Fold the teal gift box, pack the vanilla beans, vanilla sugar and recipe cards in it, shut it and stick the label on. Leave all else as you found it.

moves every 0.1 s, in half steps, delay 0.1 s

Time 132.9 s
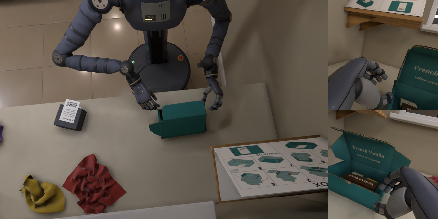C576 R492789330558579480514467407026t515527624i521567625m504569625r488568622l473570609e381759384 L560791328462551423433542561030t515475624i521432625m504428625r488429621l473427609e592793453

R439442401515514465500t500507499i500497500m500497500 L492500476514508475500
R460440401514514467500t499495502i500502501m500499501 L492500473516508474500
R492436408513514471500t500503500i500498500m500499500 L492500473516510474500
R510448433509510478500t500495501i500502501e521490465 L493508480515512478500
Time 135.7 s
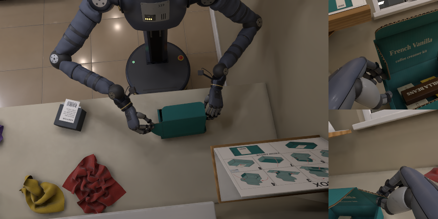C576 R491776301578560481492480402000t515536624i521549625m504553624r487554622l472551610e388759376 L556794320463577448488551585028t516473624i521430625m504430625r488429621l473427609e618771432

R502504510503530494500
R502504510504532493500t503523491i499490495m500494498r501496498l500498500 Lt491530499
R505506510505534494500t503521491m500493497 Lt491530499
R506506514507534493500e537540504 Lt491530499
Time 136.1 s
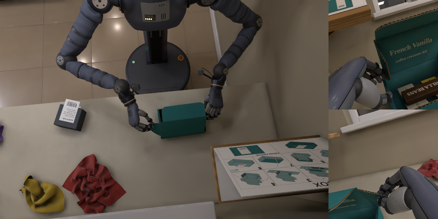C576 R492777302575557466470482406000t515539624i520551625m504554625r487554622l472550610e393769379 L556794320463577448488551585030t516474624i521429626m504430625r488429621l473427609e618771431

R509506517508534494500 Lt496513501i500503499m500501500
R516506518510532495500 Lt499496499i500507498m500503499
R523504519511530497500 Lt501486496i500511497m500505498
R532502518511528497500 Lt501486496m500505498
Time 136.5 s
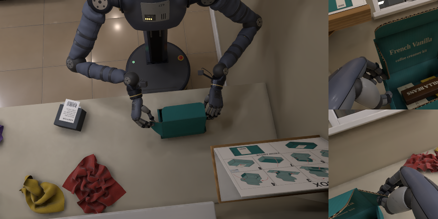C576 R493778306567557451448489416000t514539623i520551625m504554625r487554622l473549610e404777378 L556795321463578449488551585022t516470622i521434624m504432625r488429621l473427609e618771432

R540502518507524498500 Lt500493499i500503500m500502500
R543504518504520498500e570520486 Lt499503502i500497501m500499501
R542504517501516499500e560514487 Lt498517505i500488503m500495502
R536504511499512499500t503520492m500492496r500497499 Li500488502
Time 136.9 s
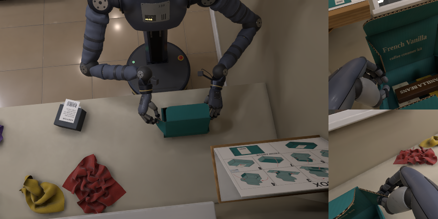C576 R500778309558558443433493426000t514539623i520551625m504554625r488553621l473549610e418782375 L556797321463578449488550586011t516462621i521438624m504434624r488429621l473427609e617772432

R524504506 Li501489502
hold
R504504501500500500500 Lm500499500
hold
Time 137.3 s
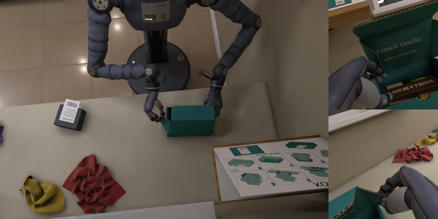C576 R504778310556557440430493429000t514539624i520551625m503554625r487553621l473549610e422783375 L555797321463578449488550585033t515476624i521426626m504430625r488429621l473427609e617772432

Li500500499
Li500501499
Lt500502500i500501499e493510505
Li500501500e477532514
